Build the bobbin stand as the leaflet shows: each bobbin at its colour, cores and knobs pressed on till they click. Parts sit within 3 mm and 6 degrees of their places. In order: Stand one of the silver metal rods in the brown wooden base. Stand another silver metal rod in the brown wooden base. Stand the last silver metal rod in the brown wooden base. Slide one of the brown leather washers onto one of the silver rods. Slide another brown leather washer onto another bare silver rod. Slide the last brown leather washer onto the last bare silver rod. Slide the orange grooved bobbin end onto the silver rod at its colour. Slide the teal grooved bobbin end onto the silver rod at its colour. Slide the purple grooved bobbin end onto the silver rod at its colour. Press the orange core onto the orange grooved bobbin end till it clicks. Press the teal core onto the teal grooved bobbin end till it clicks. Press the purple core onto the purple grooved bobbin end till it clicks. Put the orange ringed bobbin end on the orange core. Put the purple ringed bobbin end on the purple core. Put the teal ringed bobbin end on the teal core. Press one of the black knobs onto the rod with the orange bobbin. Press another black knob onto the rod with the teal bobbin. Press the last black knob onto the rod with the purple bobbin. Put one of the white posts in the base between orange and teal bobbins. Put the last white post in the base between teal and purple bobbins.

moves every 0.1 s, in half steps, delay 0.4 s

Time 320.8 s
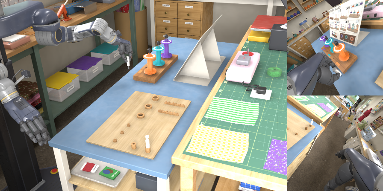C528 R401657479500600500586500448096t515488623i521606624m504606625r487607622l472604602e338671485 L471667658515598491430504428002t516464624i516440625m506455563r490457556l478459551e393646696

L557514581500494498500e512492501
L543522561502494498500e510500499
L524532531e502510496
L509528511
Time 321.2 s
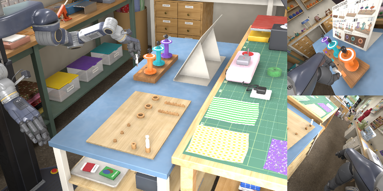C528 R401657479500600500586500448096t515488623i521606624m504606625r487607622l472604602e338671485 L485671678515599492435504424002t516464624i516440625m506455563r490457556l478459551e393649695

hold
hold
hold
hold
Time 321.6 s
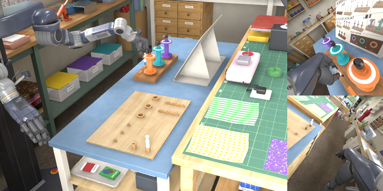C528 R401657479500600500586500448096t515488623i521606624m504606625r487607622l472604602e338671485 L492677687516599493436505423002t516464624i516440625m506455563r490457556l478459551e395651694

L498498500
hold
L496498498
hold
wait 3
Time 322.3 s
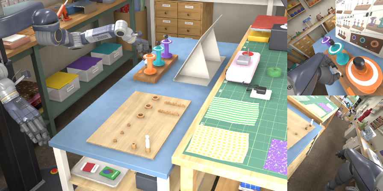C528 R401657479500600500586500448096t515488623i521606624m504606625r487607622l472604602e338671485 L492677687516598494437505423002t516464624i516440625m506455563r490457556l478459551e394651694

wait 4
L500502498
L500508498500500498500
L498512498
L496510500
L498504500
L498500500
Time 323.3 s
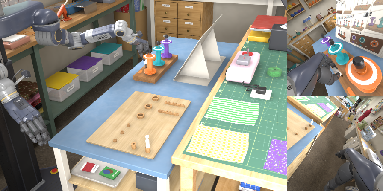C528 R401657479500600500586500448096t515488623i521606624m504606625r487607622l472604602e338671485 L492678686516598494437506423002t516464624i516440625m506455563r490457556l478459551e394651694

hold
hold
L498506500
L498514500
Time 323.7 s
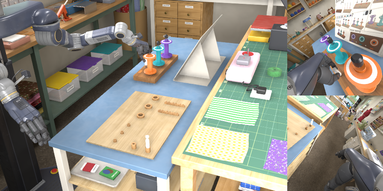C528 R401657479500600500586500448096t515488623i521606624m504606625r487607622l472604602e338671485 L492680686517598494437506423002t516464624i516440625m506455563r490457556l478459551e394653693

L498518500
L498518500
hold
L496502500
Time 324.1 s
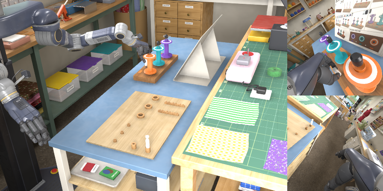C528 R401657479500600500586500448096t515488623i521606624m504606625r487607622l472604602e338671485 L492682686517598494437506423002t516464624i516440625m506455563r490457556l478459551e394653693

hold
hold
Lt501493498i501509497
Lt500498499i500503499
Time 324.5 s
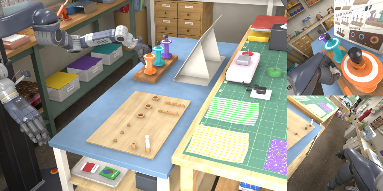C528 R401657479500600500586500448096t515488623i521606624m504606625r487607622l472604602e338671485 L492684686517598494437506423002t516464624i516440625m506455563r490457556l478459551e393655692

L498498500t500501500i500499500
Lt500502500i500498500
Lt500503500i500497500
Lt500504500i500496500
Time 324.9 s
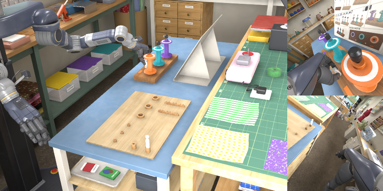C528 R401657479500600500586500448096t515488623i521606624m504606625r487607622l472604602e338671485 L492684686517598494437506423003t516465624i516440625m506455563r490457556l478459551e393655692

Lt500506500i500495500m500501505r500502504l500500503
Lt499505500i499497500m500501504l500501503
Lm500500506r500502507l501502506
Lm500502504r500500504l500501503
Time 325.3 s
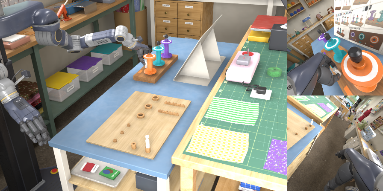C528 R401657479500600500586500448096t515488623i521606624m504606625r487607622l472604602e338671485 L492684686517598494437506423007t516468624i516437625m506455563r490457556l478459551e393655692

Lm500502504r500500504
Lm500501503l500500502
L498494500m500500502r500501503
L498474500m500499502r500500502e508482508
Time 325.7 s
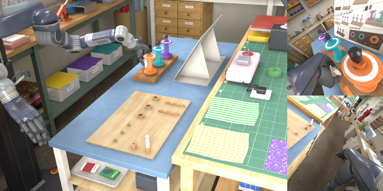C528 R401657479500600500586500448096t515488623i521606624m504606625r487607622l472604602e338671485 L492684686517598494437506423013t515473624i515433625m506458570r490459563l478460556e393655692

L498448500r500500501l501500501e513468513
L498420500l501500501e521458515
L498400496m500499501e527450516
L497392484500502500500m500499501e533444514
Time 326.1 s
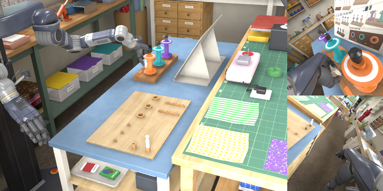C528 R401657479500600500586500448096t515488623i521606624m504606625r487607622l472604602e338671485 L492682686517598494437506423012t515473624i515433625m506458572r490460566l478460558e393653693

L498396470500506500500m500499501e540442508
L499414442500510500500e542450502
L499436418500514502500m500500501e548460495
L500464402500516502500e549476489
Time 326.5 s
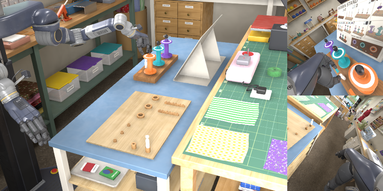C528 R401657479500600500586500448096t515488623i521606624m504606625r487607622l472604602e338671485 L492662685517598494436506423013t515473624i515433625m506457573r490459566l479460559e398643696

L500488394498518500500e549488481
L498500392498518500500e552498475
L498504392498518502500e554496473
L498506392498518502500e556494469
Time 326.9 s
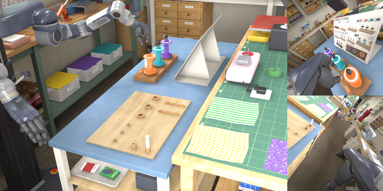C528 R401657479500600500586500448096t515488623i521606624m504606625r487607622l472604602e338671485 L492648669516598492429506430013t515473624i515433625m507457574r490459566l479460559e408635696

L500504390498518500500e558496463
L500506390500518500500e561494457
L498506390500518500500e561492451
L498508392498518500500e557494449
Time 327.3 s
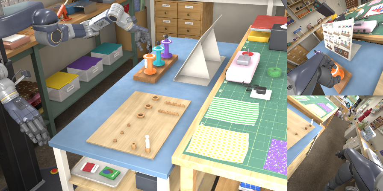C528 R401657479500600500586500448096t515488623i521606624m504606625r487607622l472604602e338671485 L493649642514598489419504441013t515473624i515433625m507457574r490459566l479460559e420633690

L500508392498518502500
L500510392498518502500
L500512392500518500500
L498514392500518500500e546494433
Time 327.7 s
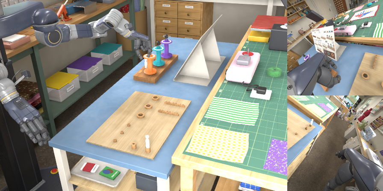C528 R401657479500600500586500448096t515488623i521606624m504606625r487607622l472604602e338671485 L493651617512598487412504453013t515473624i515433625m507457574r490459566l479460559e433632680

L498514392498518500500e542490428
L500514394498518500500e536496428
L500514394498518500500e533496422
L500516394498518500500e527500421
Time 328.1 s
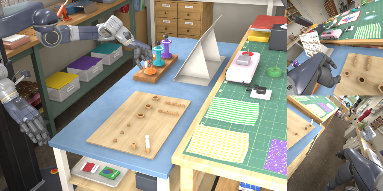C528 R401657479500600500586500448096t515488623i521606624m504606625r487607622l472604602e338671485 L494654596509599486407503463013t515473624i515433625m507457574r490459566l479460559e444631665

L500518394500518500500e523502419
L498520394500518500500e519498419
L498520394498518500500e513500419
L500520394498518500500e507502420
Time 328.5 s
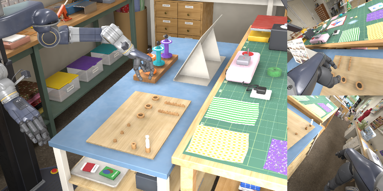C528 R401657479500600500586500448096t515488623i521606624m504606625r487607622l472604602e338671485 L494658570506599484402502478013t515473624i515433625m507457574r490459566l479460559e451630649

L500520394498518500500e503500416
L500522394498518500500e499498414
L500522394498516500500
L500520396498516500500
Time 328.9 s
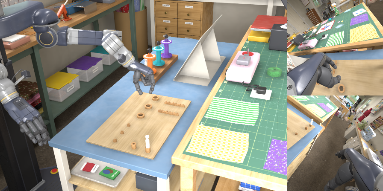C528 R401657479500600500586500448096t515488623i521606624m504606625r487607622l472604602e338671486 L494662549503599483401501490013t515473624i515433625m507457574r490459566l479460559e454630631

L500520396498518500500
L502522398500518500500
L502520406500516500500e465492410
L500518428498512500500e470488430
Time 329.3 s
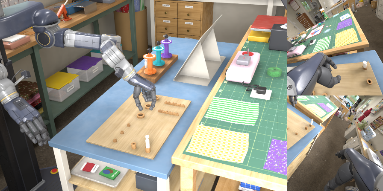C528 R401657479500600500586500448096t515488623i521606624m504606625r487607622l472604602e338671485 L494668522499598483400500504013t515473624i515433625m507457574r490459566l479460559e453630612

L501516454498508498500e475498452
L501508480e485502475
hold
hold
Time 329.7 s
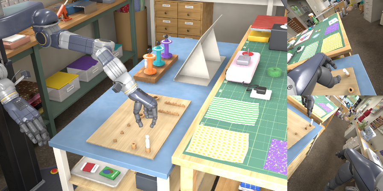C528 R401657479500600500586500448096t515488623i521606624m504606625r487607622l472604602e338671485 L495672505497599484401499515013t515473624i515433625m507457574r490459566l479460559e446628593

hold
hold
hold
hold
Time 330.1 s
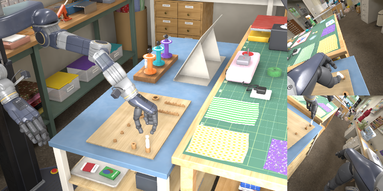C528 R401657479500600500586500448096t515488623i521606624m504606625r487607622l472604602e338671485 L495673502497599483401500516013t515473624i515433625m507457574r490459566l479460559e445628590

L500500506
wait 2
L498498502
hold
L498506502
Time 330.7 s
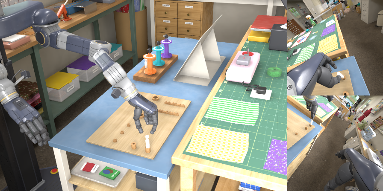C528 R401657479500600501586500448096t515488623i521606624m504606625r487607622l472604602e338671485 L495674502498598483401500516013t515473624i515433625m507457574r490459566l479460559e445629591

L498520502
L498532504
L500534504
L500532504
L498528502
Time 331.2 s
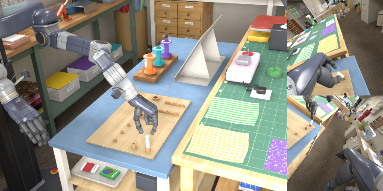C528 R401657479500600501586500448096t515488623i521606624m504606625r487607622l472604602e338671485 L495677502497599483401500516013t515473624i515433625m507457574r490459566l479460559e445630591

L498516502
L498506502
hold
hold
